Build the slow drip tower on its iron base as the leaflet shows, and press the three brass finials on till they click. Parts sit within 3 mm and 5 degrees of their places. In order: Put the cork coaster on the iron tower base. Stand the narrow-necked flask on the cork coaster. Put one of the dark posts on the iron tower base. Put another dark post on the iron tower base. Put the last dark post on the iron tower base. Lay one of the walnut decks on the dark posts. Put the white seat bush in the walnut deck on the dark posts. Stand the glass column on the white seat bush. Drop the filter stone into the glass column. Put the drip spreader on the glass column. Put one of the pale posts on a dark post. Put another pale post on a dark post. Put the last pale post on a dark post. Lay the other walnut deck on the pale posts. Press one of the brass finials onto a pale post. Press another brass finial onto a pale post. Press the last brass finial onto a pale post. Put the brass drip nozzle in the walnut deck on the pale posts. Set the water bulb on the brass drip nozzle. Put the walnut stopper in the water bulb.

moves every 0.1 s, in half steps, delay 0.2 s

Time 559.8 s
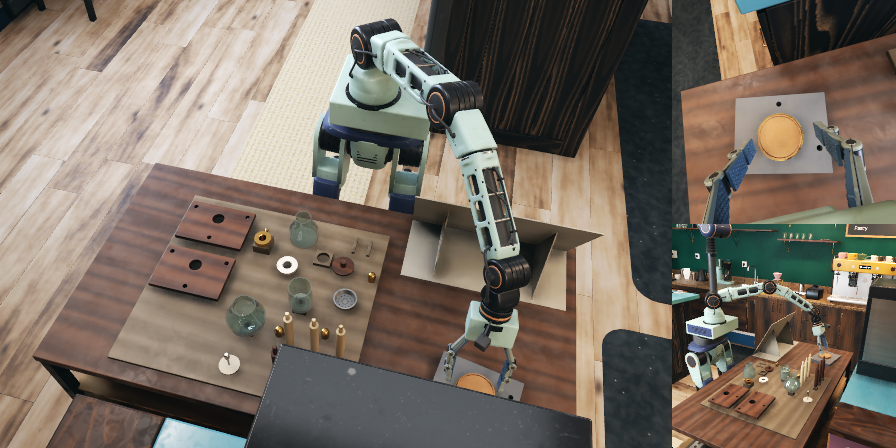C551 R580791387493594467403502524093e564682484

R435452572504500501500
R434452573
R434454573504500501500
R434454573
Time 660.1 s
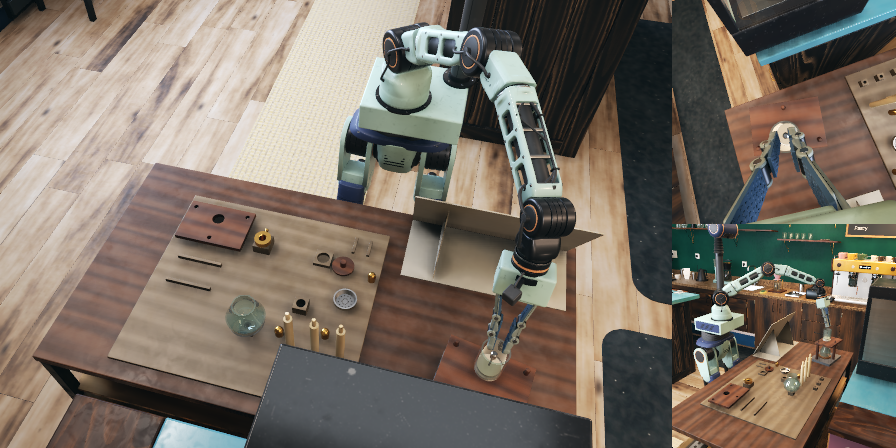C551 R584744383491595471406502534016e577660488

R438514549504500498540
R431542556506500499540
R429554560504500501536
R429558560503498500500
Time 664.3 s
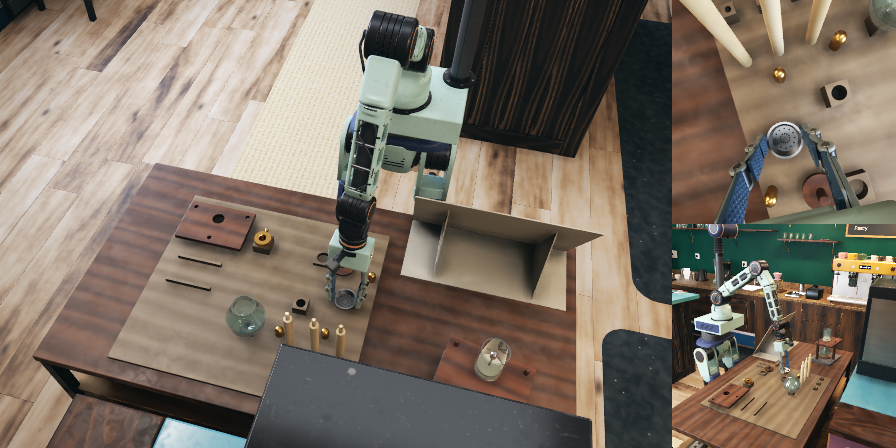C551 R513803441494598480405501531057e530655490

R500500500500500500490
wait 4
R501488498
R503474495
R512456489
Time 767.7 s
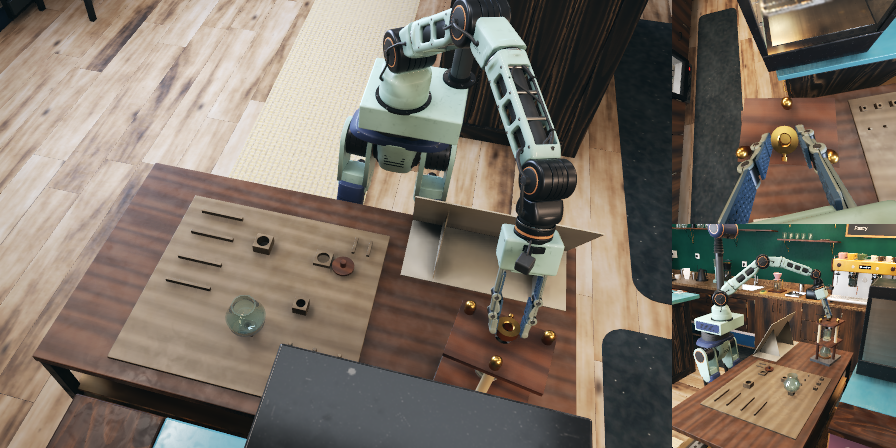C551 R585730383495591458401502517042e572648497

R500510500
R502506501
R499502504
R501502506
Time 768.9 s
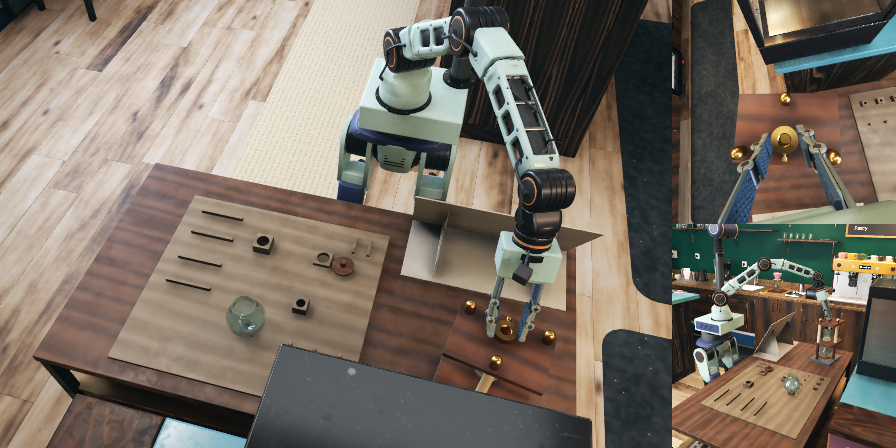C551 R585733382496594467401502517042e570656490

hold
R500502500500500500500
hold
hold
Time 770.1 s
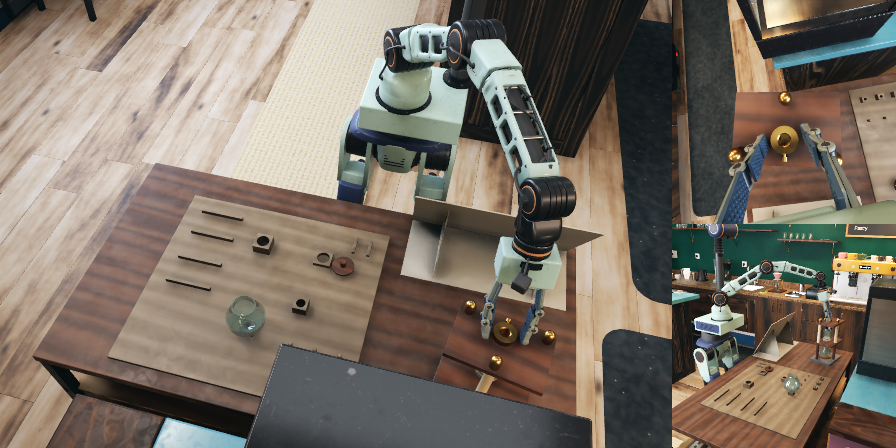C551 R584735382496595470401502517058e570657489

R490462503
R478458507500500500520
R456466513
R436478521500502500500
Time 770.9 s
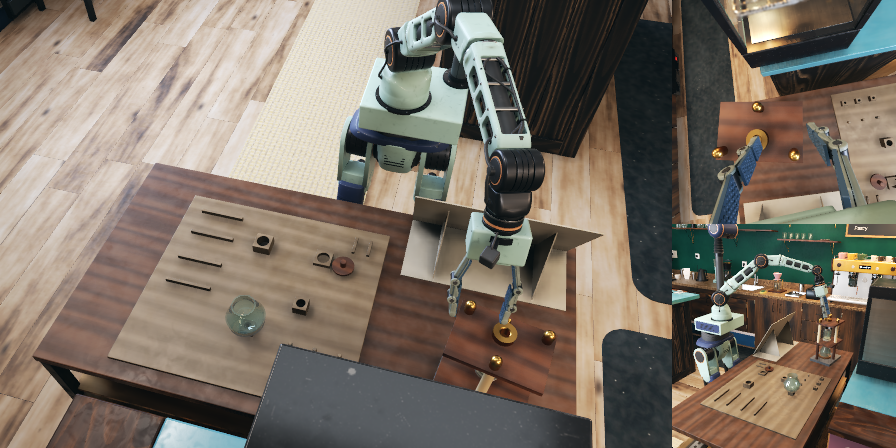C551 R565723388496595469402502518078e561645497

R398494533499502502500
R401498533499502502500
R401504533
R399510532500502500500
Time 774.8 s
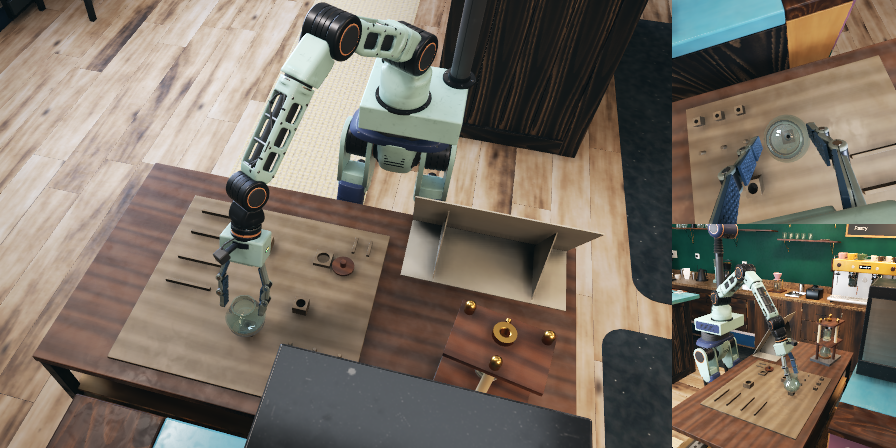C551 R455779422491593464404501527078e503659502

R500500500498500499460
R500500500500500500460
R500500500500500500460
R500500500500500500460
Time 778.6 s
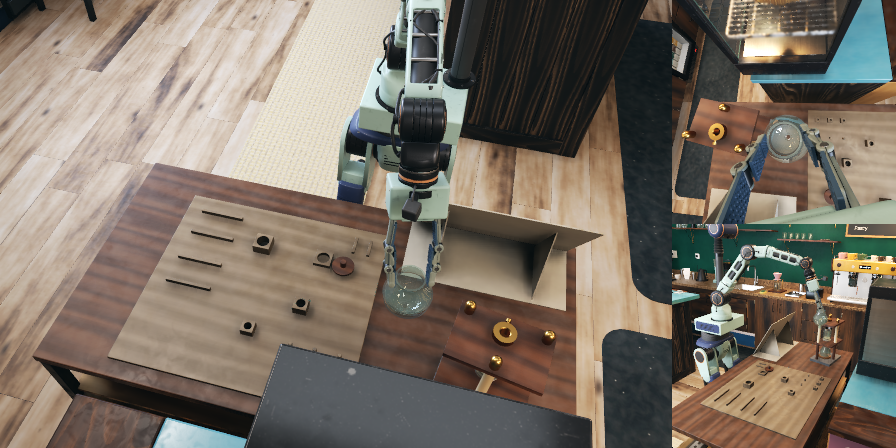C551 R544707394503593462400502495055e548636507

R594466471498492499500
R595468469498492499500
R593474468498492499500
R588480472498492499500
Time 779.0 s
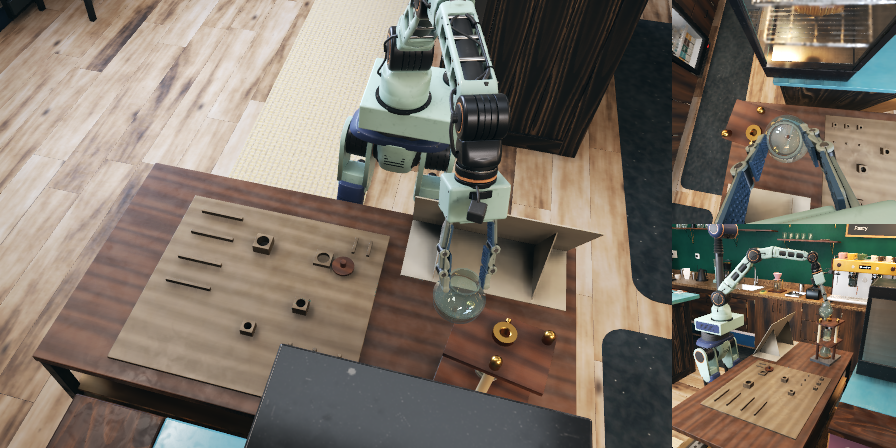C551 R563701388505593463401501489055e554640502

R569504478498492499500
R549526486
R525532493498498499500
R507524497
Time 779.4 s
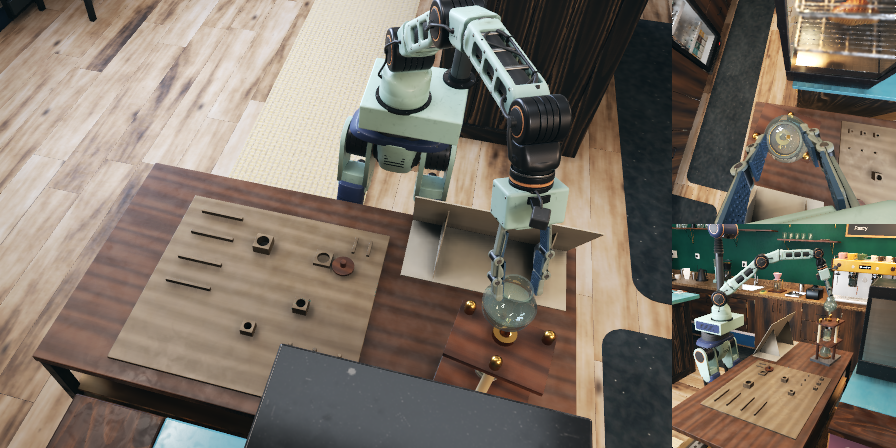C551 R582699382508593463401501483055e562649493

R499514502
hold
hold
hold
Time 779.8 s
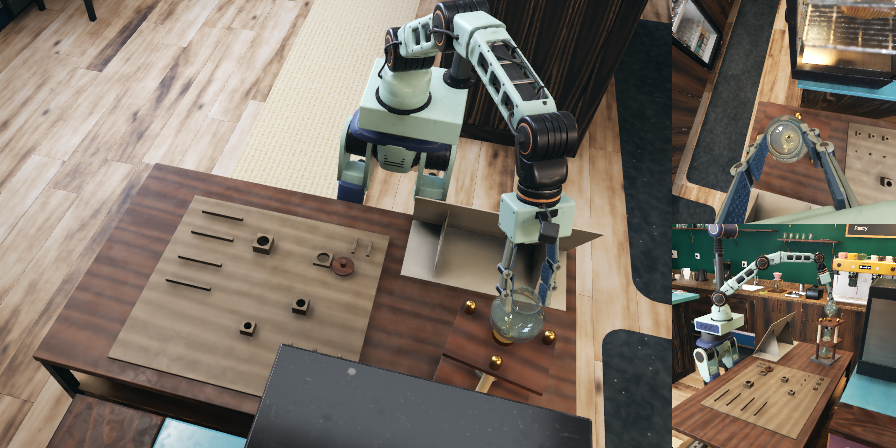C551 R585704381508592462402502483055e562649493

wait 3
R499500502
R499502504
R498504506503498500500
R499506504
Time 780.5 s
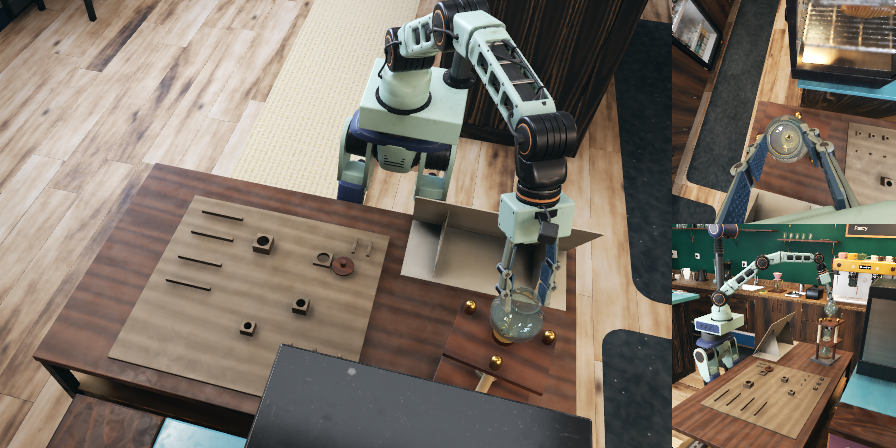C551 R584704381508592462402502483055e562648494

R499510502
R500510503
R500506503
R500506500
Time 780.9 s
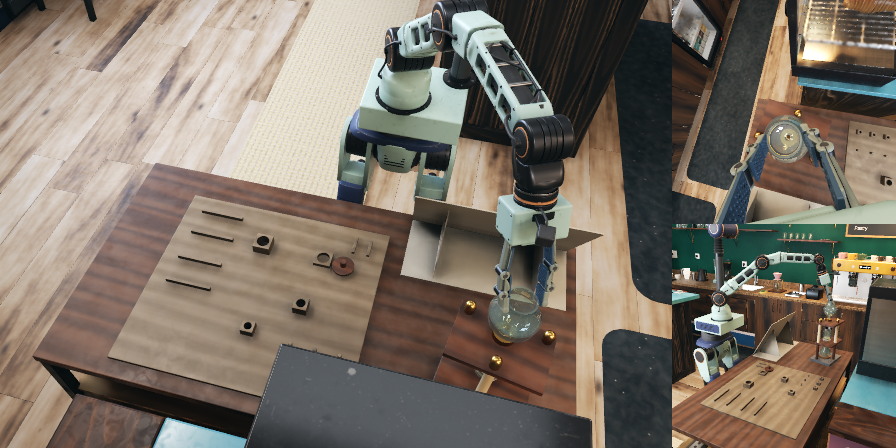C551 R584706382509593464402502482055e562649493

R500508500
R500510500
R500508500
R500508500
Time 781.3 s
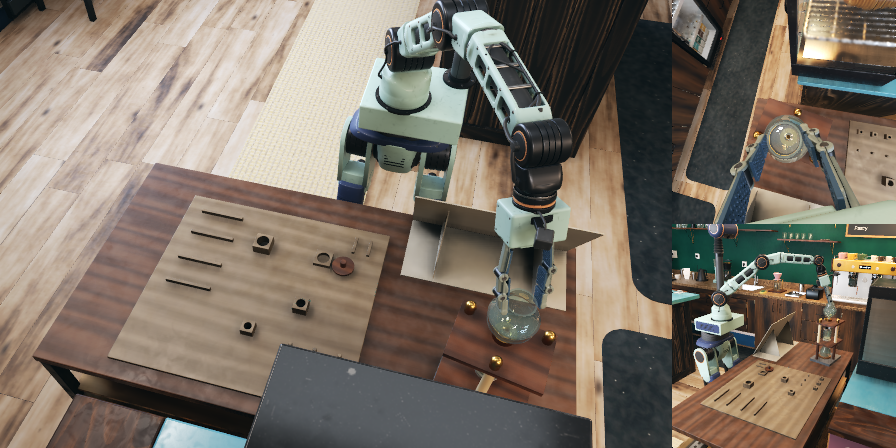C551 R584708382509593464402502482055e562648494

R500508500
R500508500
R499506502
hold
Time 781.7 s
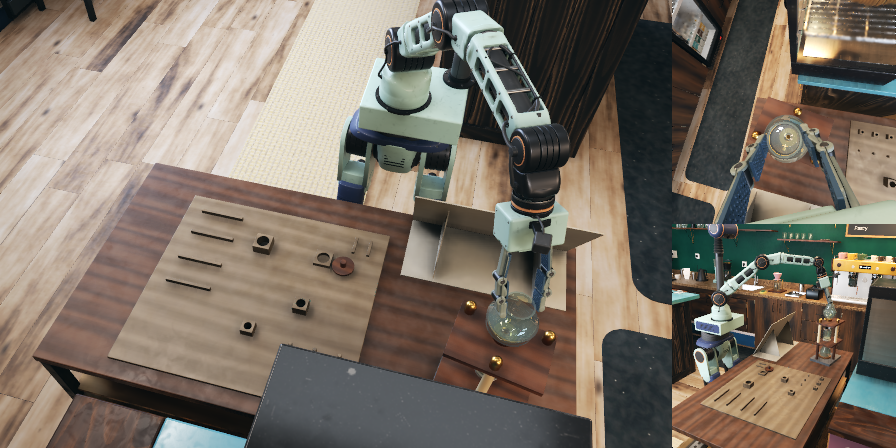C551 R584710382509593464402502482055e562648494

hold
hold
R500502500500500500516
hold
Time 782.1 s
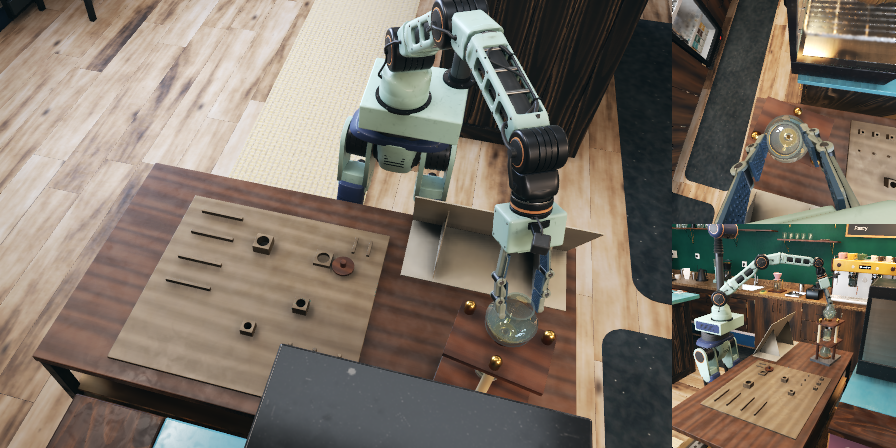C551 R584711382509593464402502482055e562648494

hold
hold
hold
hold
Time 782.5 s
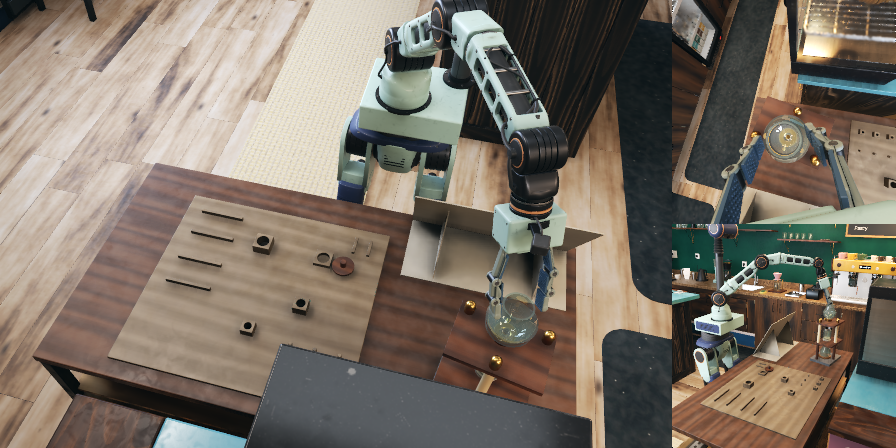C551 R584711382509593464402502482071e562648494

R500486500
R500470500
R494456508
R486452517500500500467
R470474535500496500500
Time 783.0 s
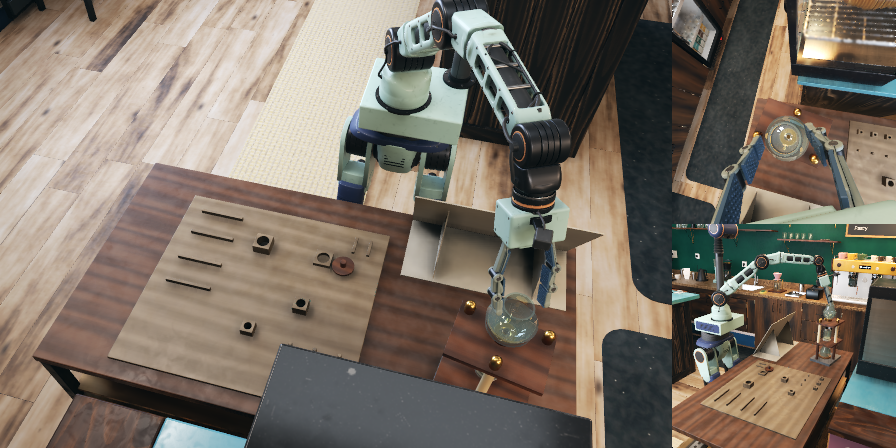C551 R584705383509593463402502482071e561648494

R457506551500492500500
R445534561500490500500
R442552569501488498500
R440560571501490498500
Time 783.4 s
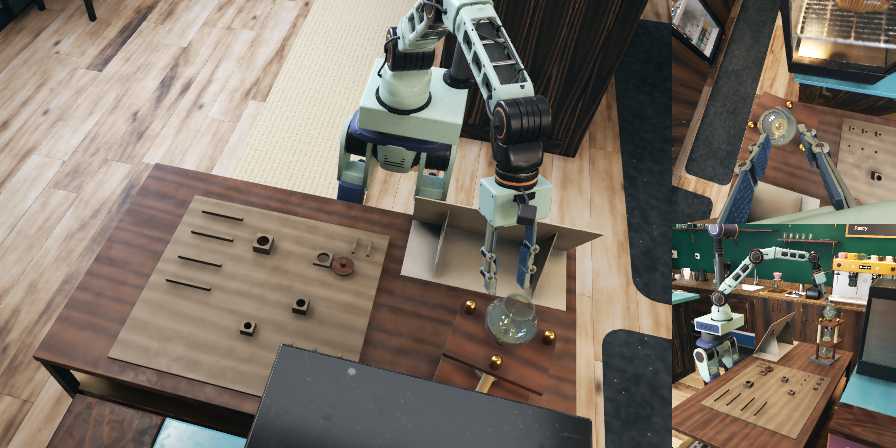C551 R575705393510592463403501477038e556637505

R442560569500490500500
R443562570500490500500
R440562571503490500500
R442564569503490500500
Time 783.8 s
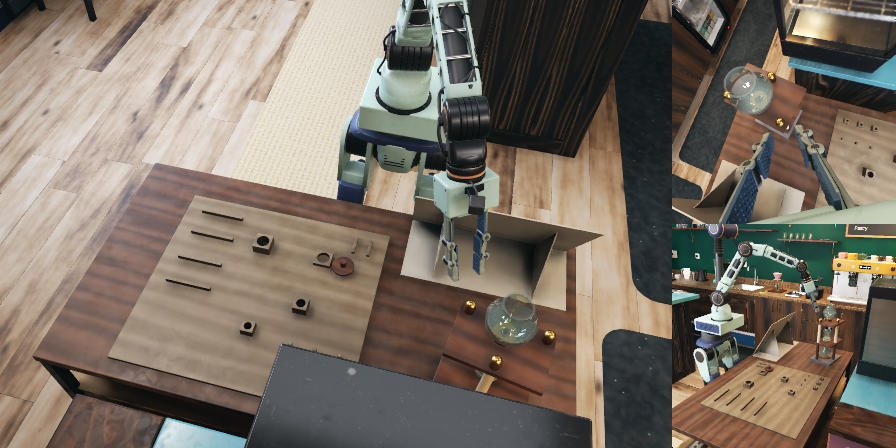C551 R562719408514592463405502469038e548629518

R442566569500490500500
R446564567500490500500
R446566567502490501500
R444570566503488500500e474500509
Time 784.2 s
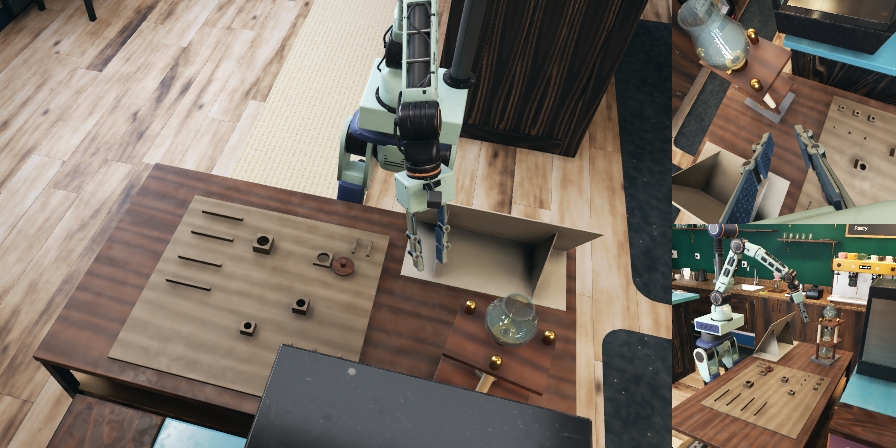C551 R549733423517592464408502462038e542626525

R445570564500488500500
R448572564500490500500
R448572564500490500500
R446572562500490500500
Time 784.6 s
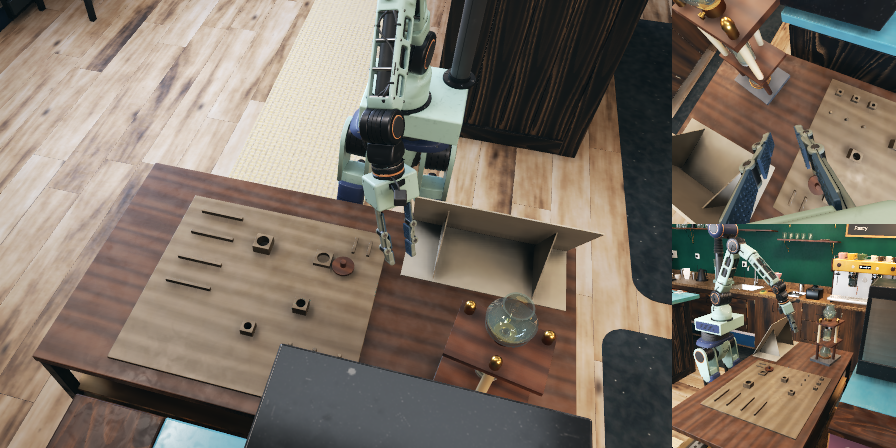C551 R537749438520592465411502455038e535626527

R448574564500490500500
R449574562500488500500
R449574562500488500500
R449574562500490500500
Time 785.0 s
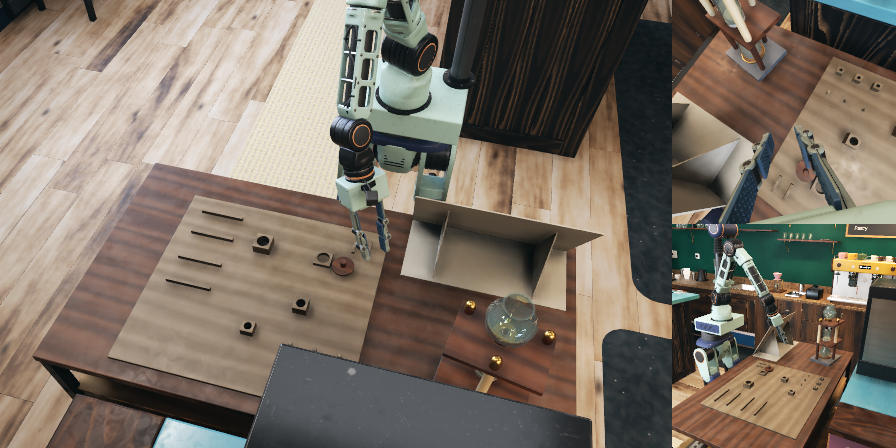C551 R526765451523591466415502447038e520631526

R451574563500490500500
R455574557500490500500
R464568543500492500500
R479554527502496501500
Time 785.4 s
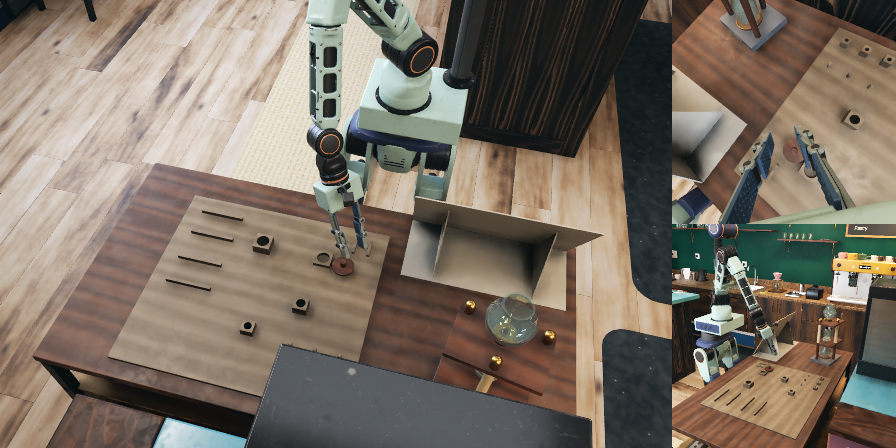C551 R516779463525591467419502442038e505638528

R490536510
R498518503
hold
hold
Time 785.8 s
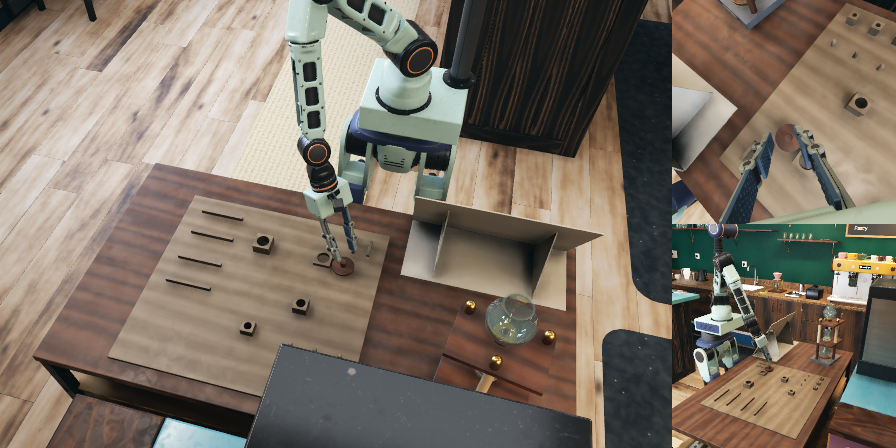C551 R512790468526591468420501439038e492647529

hold
hold
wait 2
R500510497
R499522494499500502500
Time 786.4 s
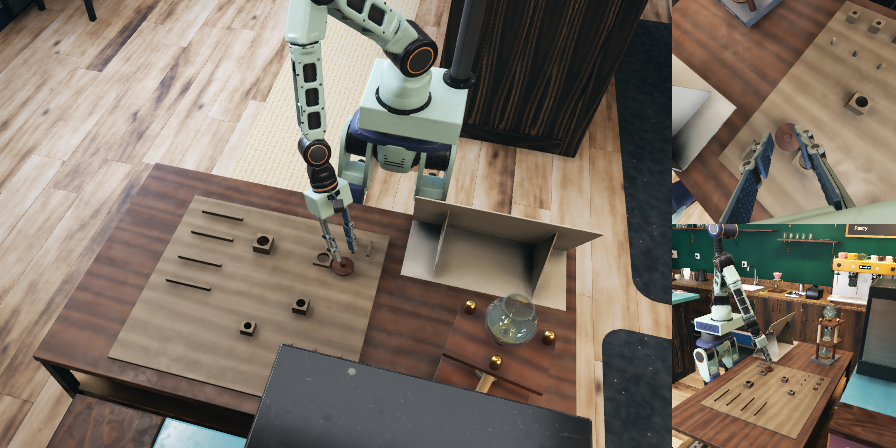C551 R512790468526591468420501440038e493647528

R499534494
R500540497
R498534499
R500522500
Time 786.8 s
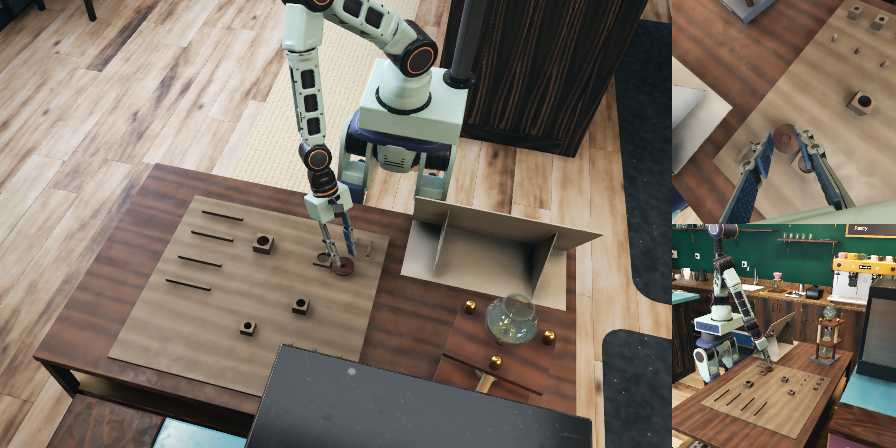C551 R512795467525591468420501440038e488654526

R500512500
hold
hold
R502498501500500500462
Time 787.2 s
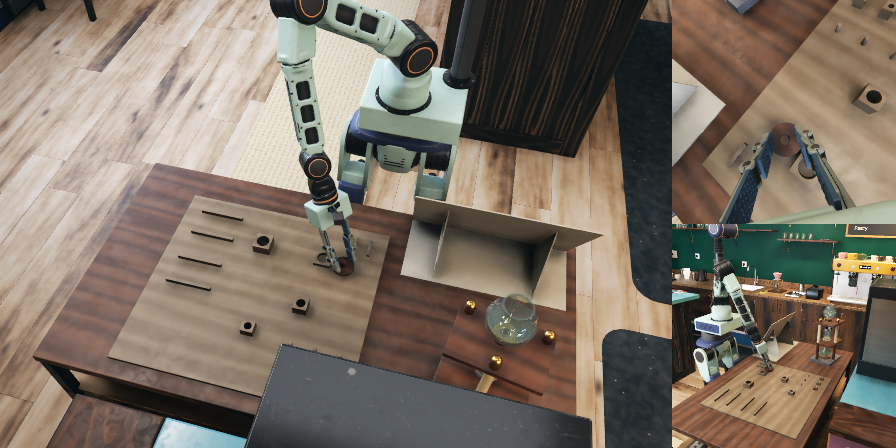C551 R512800467525591467420501440038e486657526

hold
R500500500
hold
hold
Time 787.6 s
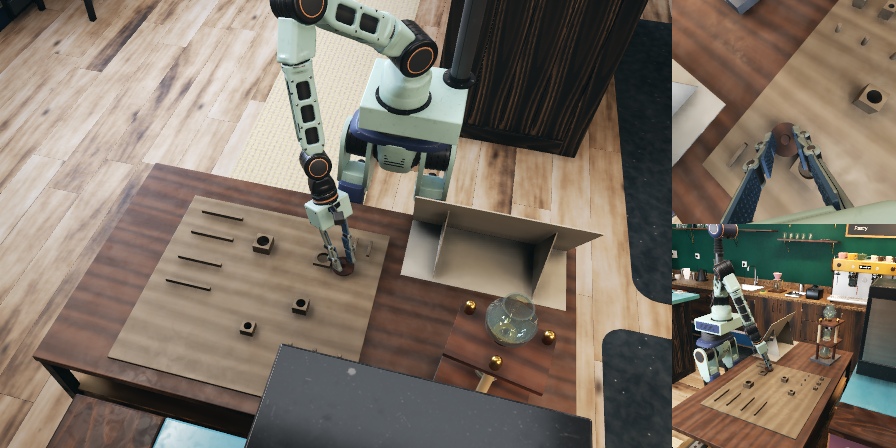C551 R512800467525591467420501440018e486657526

hold
hold
hold
R501486498
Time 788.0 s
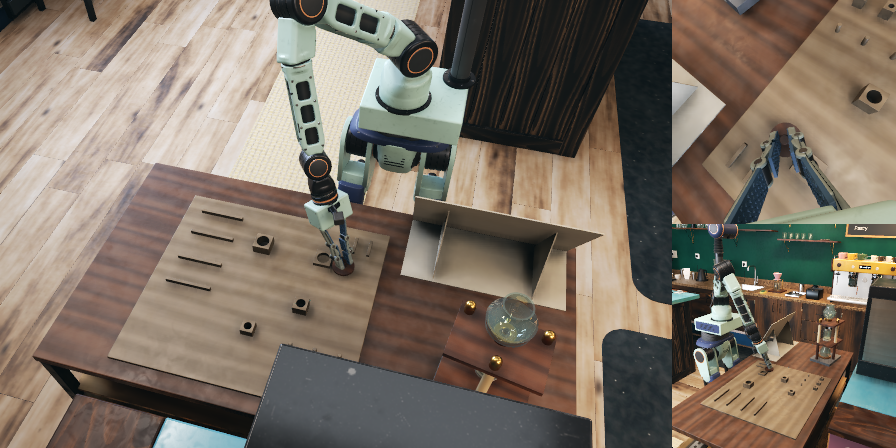C551 R512800467525591467420501440014e486657526

R502472497
R505462493500502500500
R509454487500504500500
R519442477500506500500
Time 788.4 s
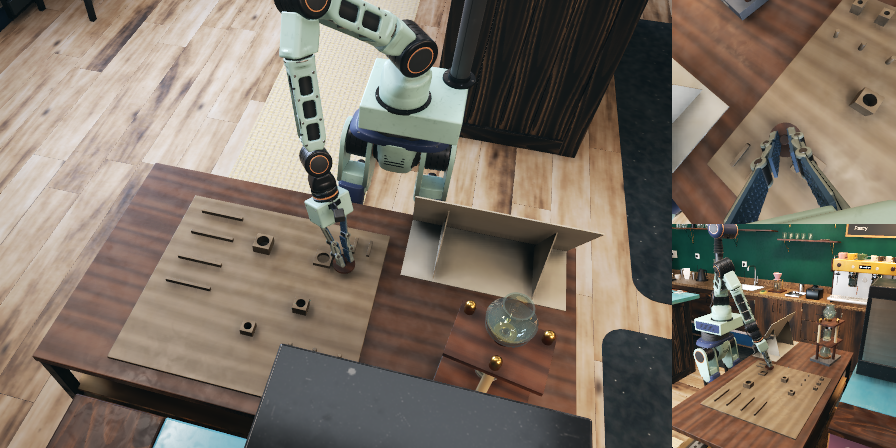C551 R512794466525591467420500440014e489652526

R530430465500510500500
R537418455498512499500e588436493
R540412450498512499500e601436495
R540412450500512500500e600444500
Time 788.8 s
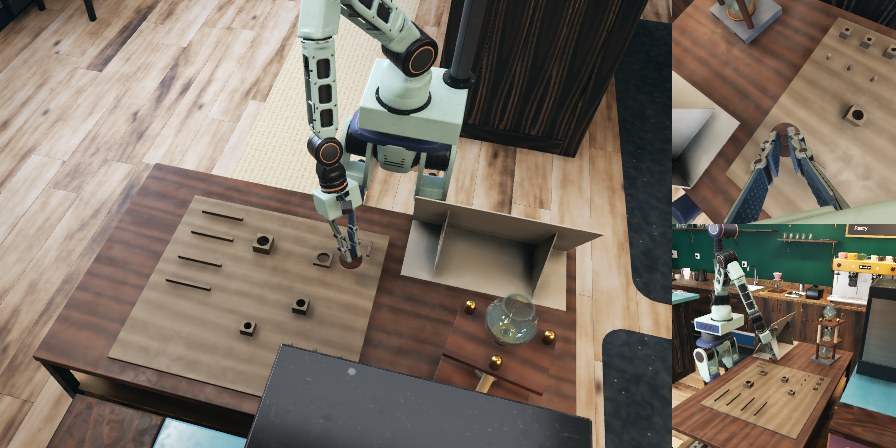C551 R518779459523591465416500446014e505639526

R541412448500512500500e597452508
R540414450500512500500
R541412448500514500500
R542410447500514500500
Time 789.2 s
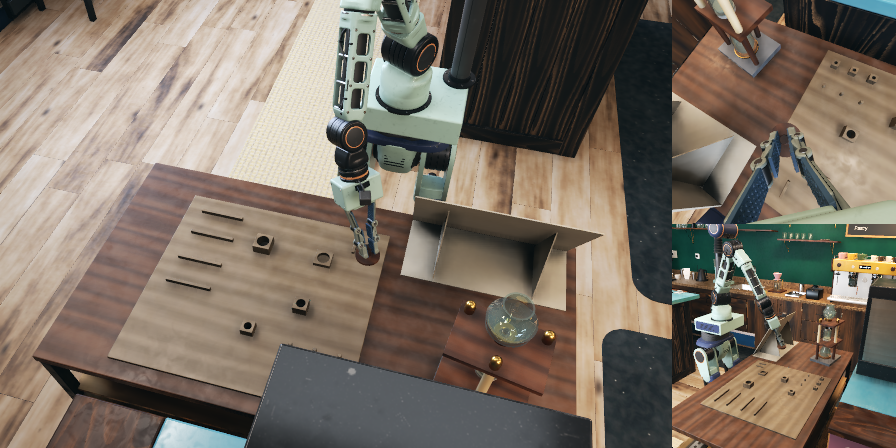C551 R527760448519591464411500454014e527628527

R542414447498512499500
R542416447498514499500
R545416446500514500500
R546420445500514500500
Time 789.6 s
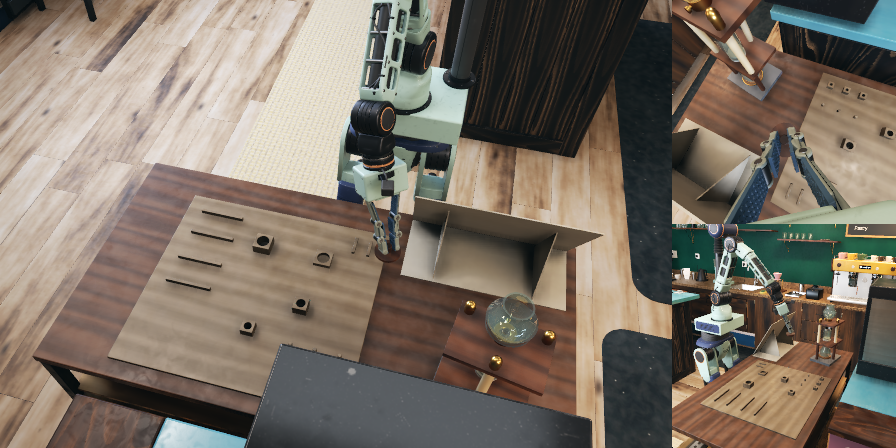C551 R537741437516591462407501464014e540623532

R547422440498516499500
R550426440498514499500
R551430438500514500500
R556432434500512500500
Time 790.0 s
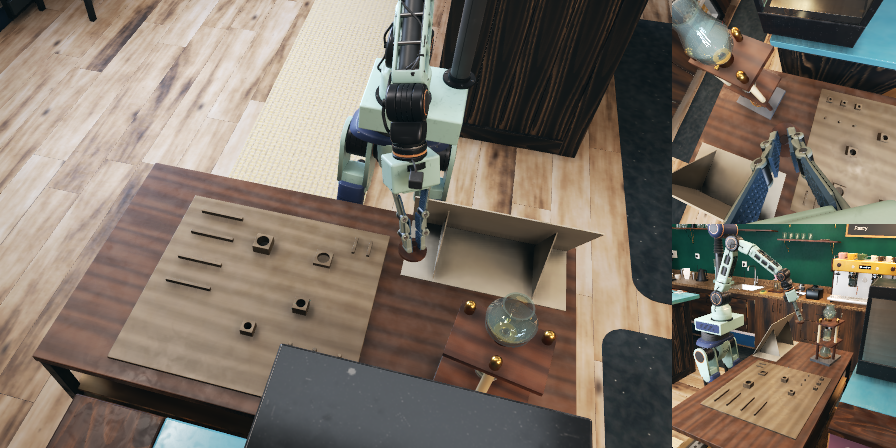C551 R548723424511591461404501474014e546623531

R557436433498512499500
R560440429497512500500
R562444426497512500500
R563450424498512499500
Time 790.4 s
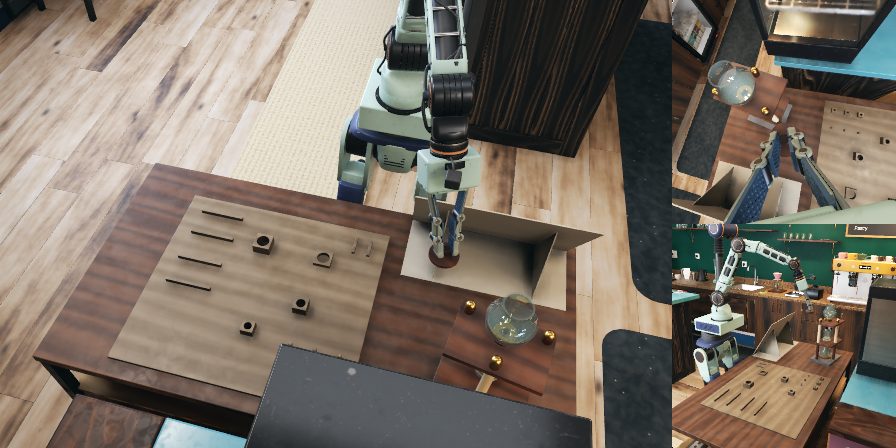C551 R560708409507591460401501483014e551626523

R563454424498512499500
R563454424497514500500
R563458427497514500500
R550474442497510500500
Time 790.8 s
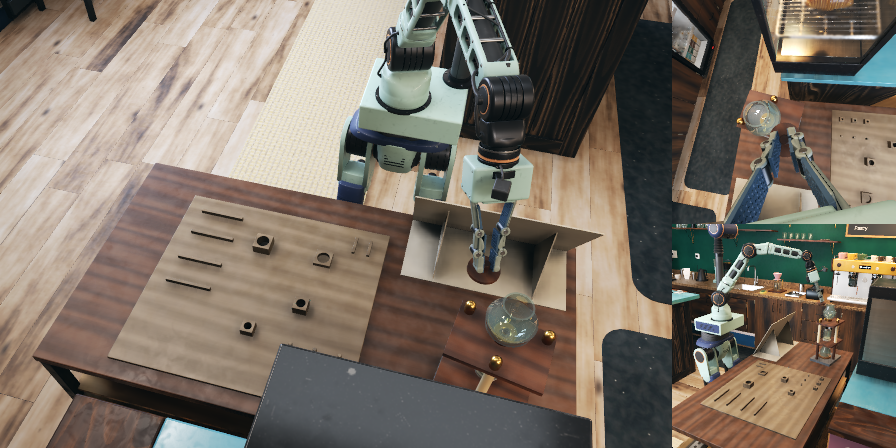C551 R574698393503592460400501493014e558635508

R537490455497508500500
R524508470
R517522480498502499500
R511528488
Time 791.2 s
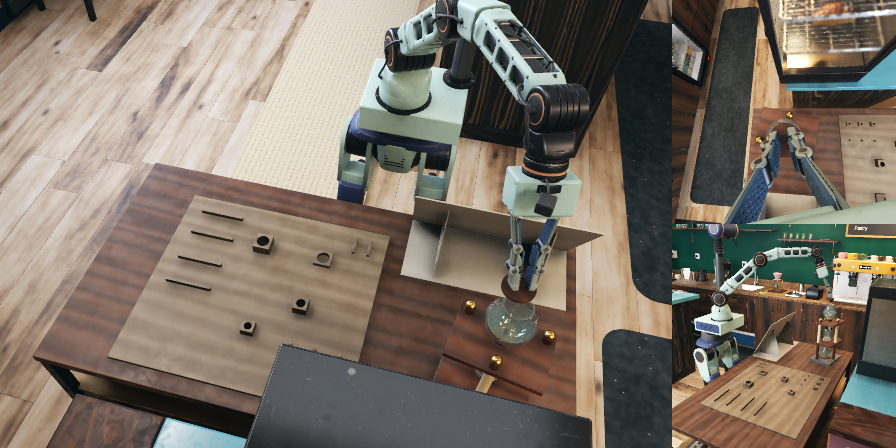C551 R583695383500592460400500500014e565647496

R506528495
R501516498
hold
R499500502
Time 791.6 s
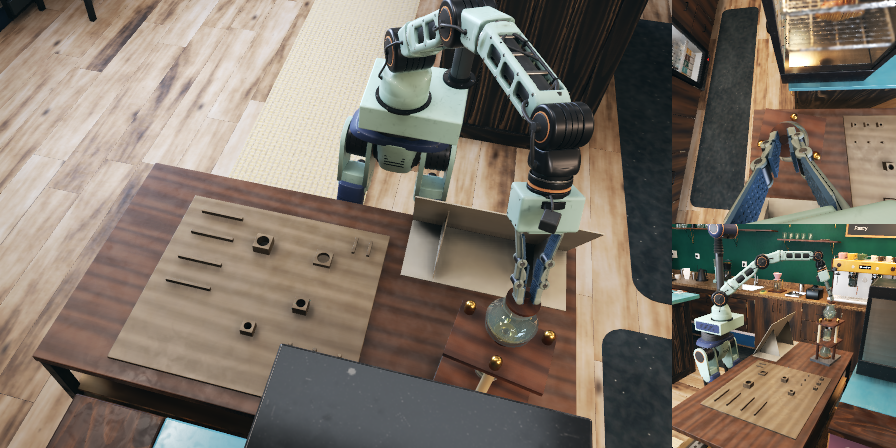C551 R585701381501591459400501500014e565648495

hold
R500500500
hold
hold
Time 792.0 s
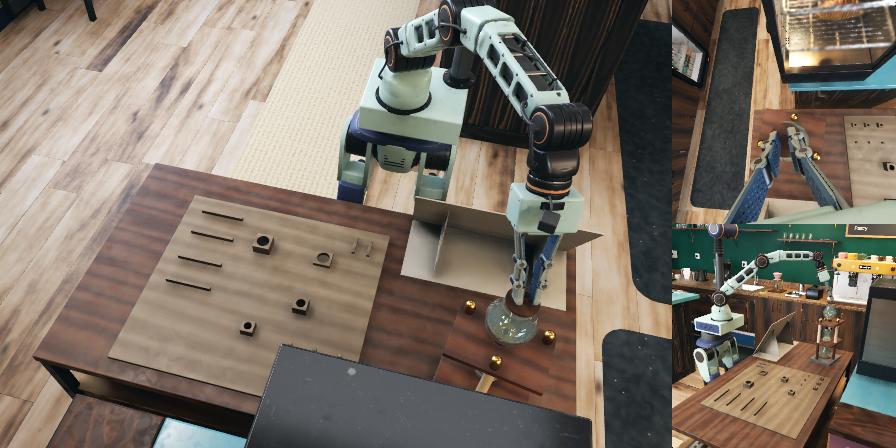C551 R584700381501591459400501500014e565648495

hold
R500502503
R501504506
R501506506501498498500
R499508504
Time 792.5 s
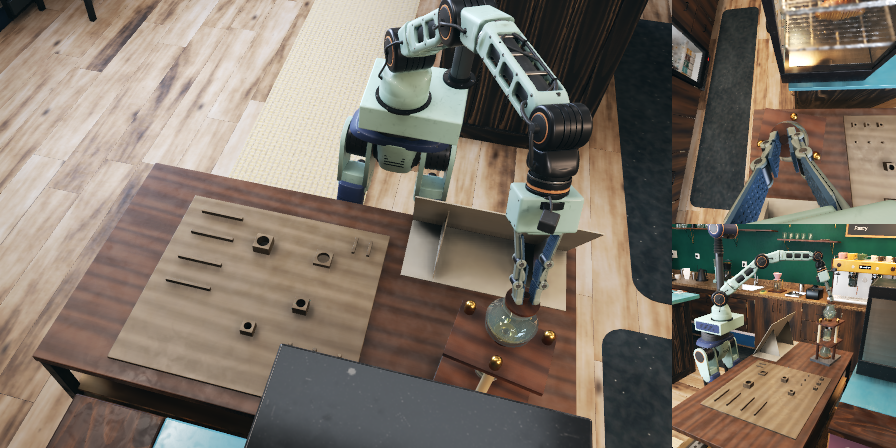C551 R584701382501591459400501500014e565647496

R499510502
R500508500
R500508500
R500510500
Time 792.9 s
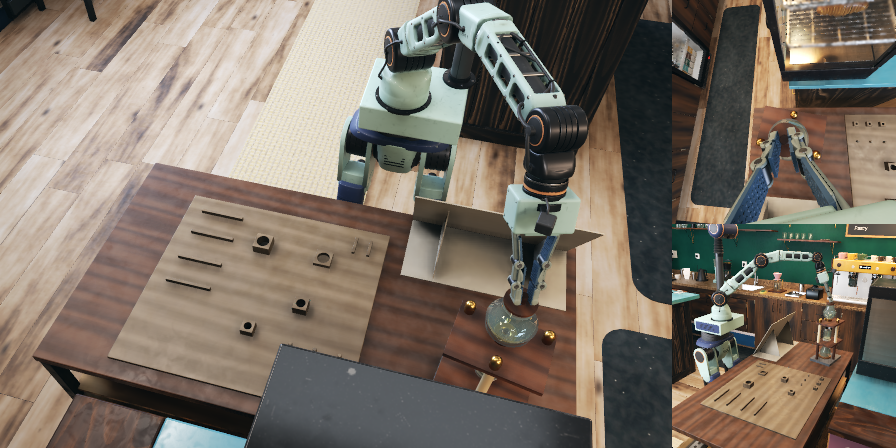C551 R584703382502591460400502499014e565647496

R500510500
R500508500
R500506500
hold
